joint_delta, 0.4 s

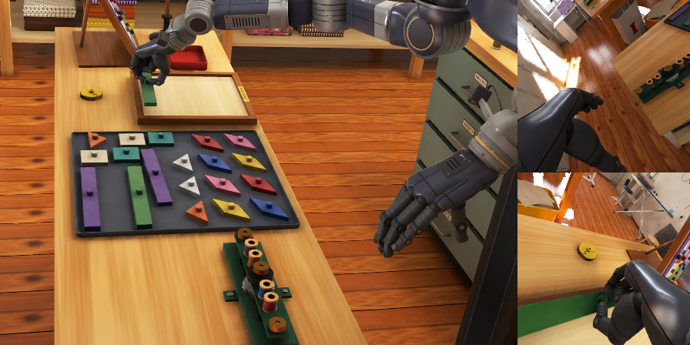R joints 62 80 -93 43 64 -45 33, 594 -627 49, 4 -4 -100, 75 -66 6, 2, tips 18 34 106, 19 58 108, 7 44 66, -10 41 58, -22 41 53. L joints -94 -67 142 126 80 -112 21, 335 346 252, 0 0 -100, -100 0 0, 96, tips 15 12 123, 21 -106 124, 4 -106 125, -13 -107 122, -28 -104 102. Torso joints 548. Base. Camera 812 1149 827, -25 -84 -49, -97 23 10

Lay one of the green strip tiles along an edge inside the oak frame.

R496490500489494512499498t500503498i501496498m500500500r500500500l500500500 B500500500
